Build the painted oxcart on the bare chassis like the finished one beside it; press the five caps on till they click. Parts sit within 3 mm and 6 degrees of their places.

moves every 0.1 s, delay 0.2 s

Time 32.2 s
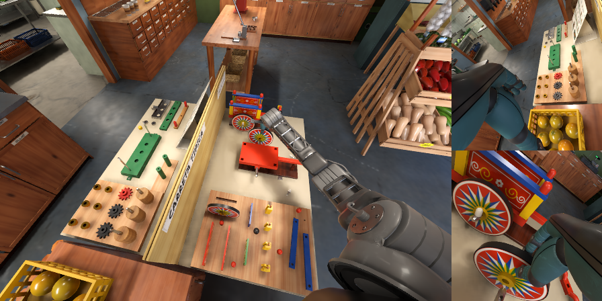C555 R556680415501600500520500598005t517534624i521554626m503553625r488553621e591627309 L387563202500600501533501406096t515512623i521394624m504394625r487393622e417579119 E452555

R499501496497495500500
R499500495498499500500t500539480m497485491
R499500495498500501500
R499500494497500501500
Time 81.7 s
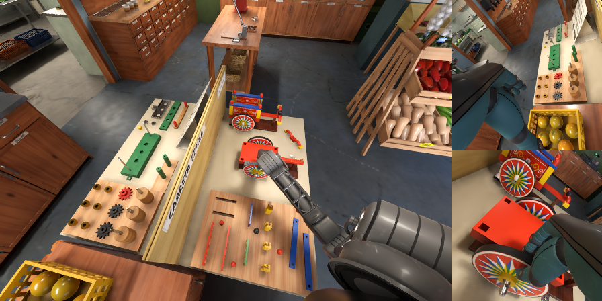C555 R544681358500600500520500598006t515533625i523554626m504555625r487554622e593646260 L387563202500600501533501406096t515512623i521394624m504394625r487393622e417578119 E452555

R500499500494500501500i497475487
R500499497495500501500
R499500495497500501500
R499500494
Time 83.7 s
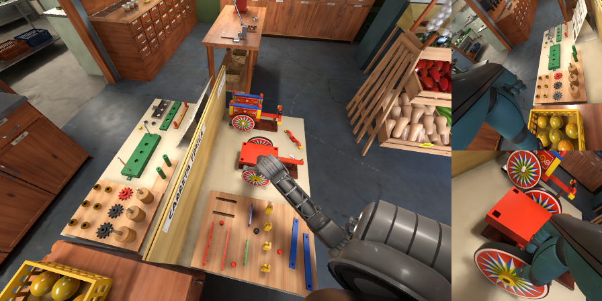C555 R542681348498600493520507598005t516534624i521555626m503554625r487553622e596645258 L387563202500600501533501406096t515512623i521394624m504394625r487393622e417578119 E452555

hold
R500499500
R500499500i498472485
hold
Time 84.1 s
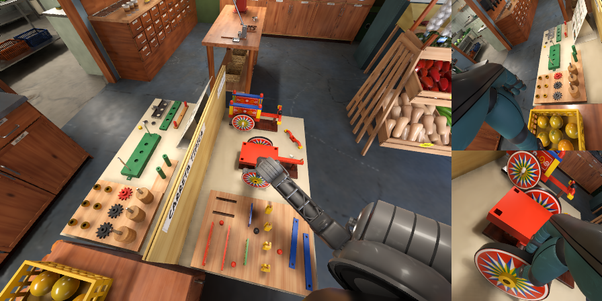C555 R542680346498600494520506598005t516534624i521555626m503554625r487553621e599644257 L387563202500600501533501406096t515512623i521394624m504394625r487393622e417578119 E452555

R499497495
R497493485
R502485482
R516474489501500499500
R533472497
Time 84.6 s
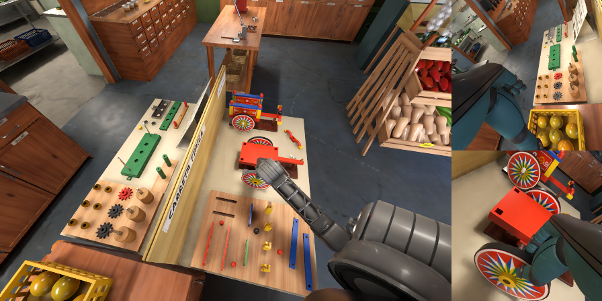C555 R541679343498600495520506598005t516534624i521555626m503554625r487553621e599644255 L387563202500600501533501406096t515512623i521394624m504394625r487393622e417578119 E452555

R548482500
R556493500e531478476
R558498499501501500500e530475472
R558499497e532470472
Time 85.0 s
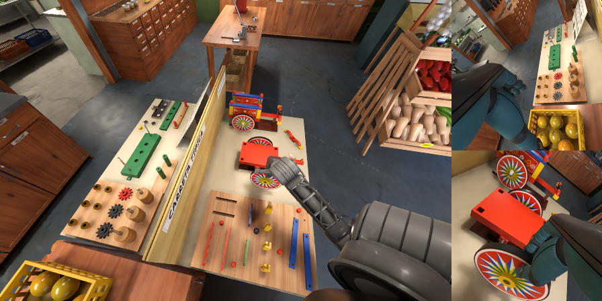C555 R557669340499600495520505598005t516534624i521555626m503554625r487553621e611636246 L387563202500600501533501406096t515512623i521394624m504394625r487393622e417578119 E452555

R558500494501500499500e529468472
R558499492e522468468
R556500487501500499500e516468465
R555500482502501499500t504540479m501492496e512466463
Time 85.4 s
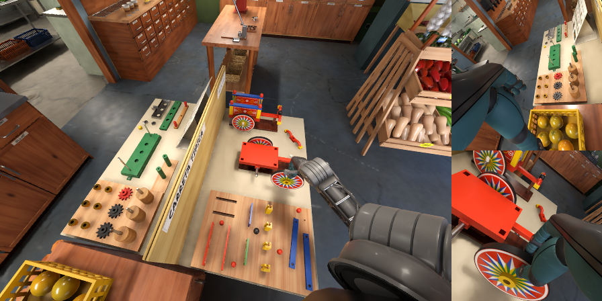C555 R582669339500600497520503598005t516534624i521555626m503554625r487553621e622623234 L387563202500600501533501406096t515512623i521394624m504394625r487393622e417578119 E452555

R554500478e507466463
R552499476501500500500e492478461
R551500473501500500500e487480462
R549502471e487481467
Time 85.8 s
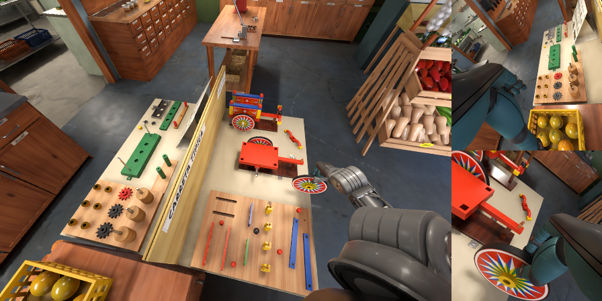C555 R603669332500600498521502598005t516534624i521555626m504554625r487553621e626612222 L387563202500600501533501406096t515512623i521394624m504394625r487393622e417578119 E452555

R547503473501500499500e485488473
R539506478e484496480
R528510484e489500489
R516509491e495500495
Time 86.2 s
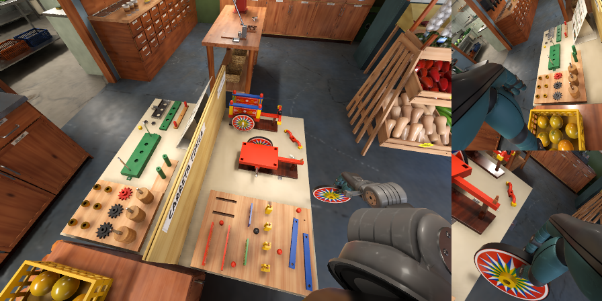C555 R625670320500600500521500598005t516534624i521555626m504554625r487553621e620605207 L387563202500600501533501405096t515512623i521394624m504394625r487393622e417578119 E452555

R506505496t503540479i498471484
hold
hold
hold
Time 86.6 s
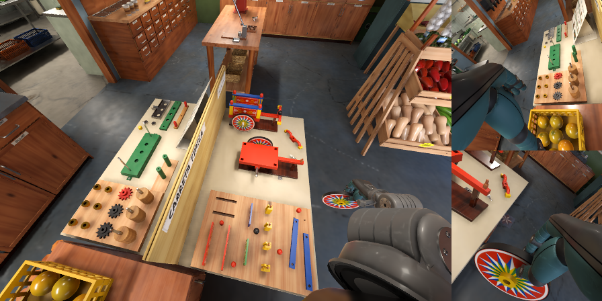C555 R633673315501600500521500598005t516534624i521555626m504554625r487553621e617605204 L387563202500600501533501406096t515512623i521394624m504394625r487393622e417578119 E452555

B497498503
B490494510
B482489518
B474485525
B467482532
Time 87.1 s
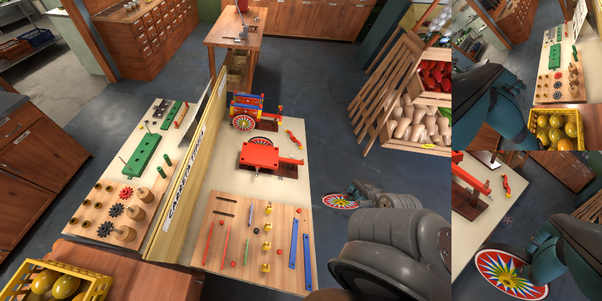C555 R633673315501600500521500598005t516534624i521555626m504554625r487553621e617605204 L387563202500600501533501406096t515512623i521394624m504394625r487393622e417578119 E452555

B460479539
B453476544
B447475548
B442476552
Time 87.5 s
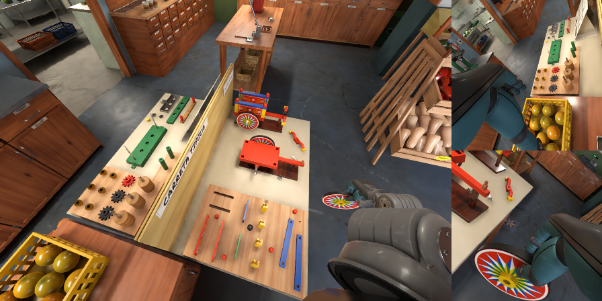C555 R633673315501600500521500598005t516534624i521555626m504554625r487553621e617605204 L387563202500600501533501406096t515512623i521394624m504394625r487393622e417578119 E452555

B438477555
B435479557
B433481557
B434484556
